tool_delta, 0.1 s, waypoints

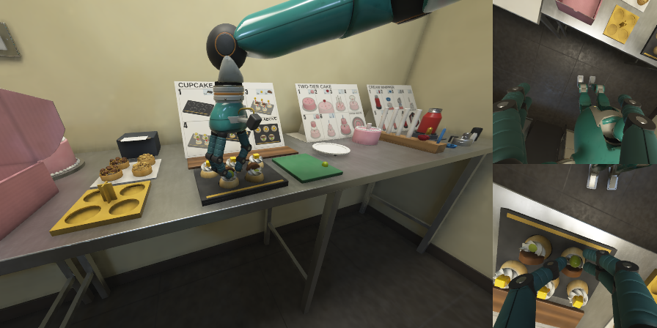R -35 167 349, 0 100 -1, -70 -1 -72, 23, tips 0 -21 145, 12 20 146, -12 20 147. L -341 -180 -16, 1 100 0, 77 -1 63, 126, tips 0 75 145, 12 -74 147, -12 -74 147. Base. Head -39 24. Camera 232, 0 41 91, 100 0 0

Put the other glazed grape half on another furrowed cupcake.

R502494490500499501507t500495500i500505500m500505500 L500500500501501500500 B501500500 E504498
